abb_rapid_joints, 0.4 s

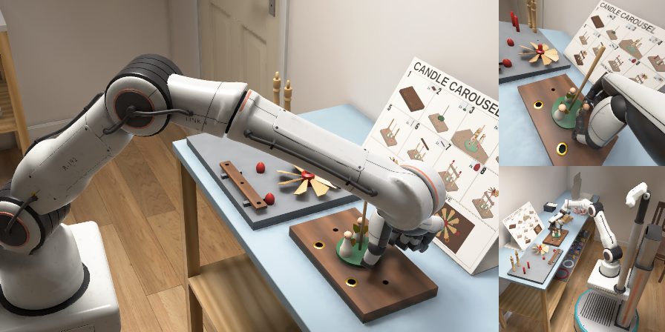R joints 33 38 74 17 85 -105, 660 -211 859, -13 19 -97, 80 60 1, 9, tips 25 44 155, 25 84 156, 9 64 89, -15 61 80, -31 59 73. Torso joints 378. Base. Camera 129 -967 1609, 29 80 -53, 94 -34 0
MoveAbsJ [33.4,38.0,73.5,17.3,85.0,-105.3], vmax, fine, tool0;
g_MoveTo 8.5;
Set_thumb [24.6,44.3,154.6];
Set_index [25.5,84.0,156.2];
Set_middle [9.2,64.3,88.6];
Set_ring [-14.6,60.9,79.7];
Set_little [-30.9,59.0,72.5];
Set_torso [378.1];
Set_base [0.0,0.0,0.0];

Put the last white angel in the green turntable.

MoveAbsJ [33.4,38.2,73.6,17.3,84.8,-105.5], vmax, fine, tool0;
g_MoveTo 0.0;
Set_thumb [24.9,50.1,152.6];
Set_index [26.5,80.0,154.2];
Set_middle [9.3,63.5,89.2];
Set_ring [-15.0,61.4,79.2];
Set_little [-30.2,58.9,72.6];
Set_base [-0.1,-0.1,0.0];
